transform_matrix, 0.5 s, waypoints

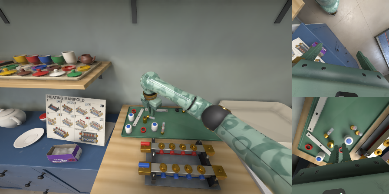R 543 -88 1023, 5 -9 -100, -81 -59 1, 13. L 204 463 1123, 0 1 -100, -50 87 0, 110. Base. Head -6 36. Camera 140 -9 1430, 81 -9 -58, -11 -99 0
right matrix: 0.588 -0.808 0.045 0.543 -0.803 -0.589 -0.087 -0.088 0.097 0.015 -0.995 1.023; gripper: 0.013
left matrix: -0.866 -0.501 0.005 0.204 -0.501 0.866 0.007 0.463 -0.008 0.003 -1.000 1.123; gripper: 0.110
base: 0.000 0.000 0.000
head: -0.112 0.624

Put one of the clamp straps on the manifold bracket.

right matrix: 0.800 -0.601 0.000 0.581 -0.600 -0.799 -0.024 -0.134 0.014 0.019 -1.000 0.995; gripper: 0.043
left matrix: -0.866 -0.501 0.005 0.204 -0.501 0.866 0.007 0.463 -0.008 0.004 -1.000 1.123
